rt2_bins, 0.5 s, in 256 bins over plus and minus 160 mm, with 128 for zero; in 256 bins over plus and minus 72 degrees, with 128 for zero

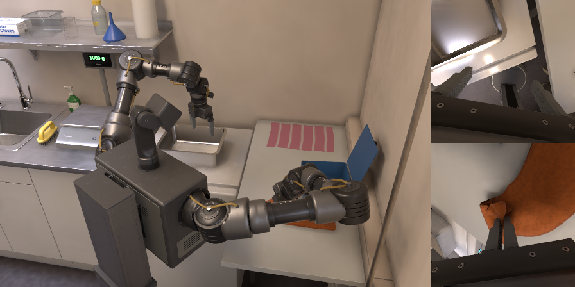R 481 -199 32, 22 47 -85, -37 -77 -52, 5. L 496 226 213, 0 -7 -100, -7 -100 7, 110. Base. Camera -478 -833 1055, 59 60 -54, 69 -72 -4

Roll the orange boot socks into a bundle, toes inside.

0 127 126 127 127 129 128 201 128 128 128 128 128 128 0 128 128 128
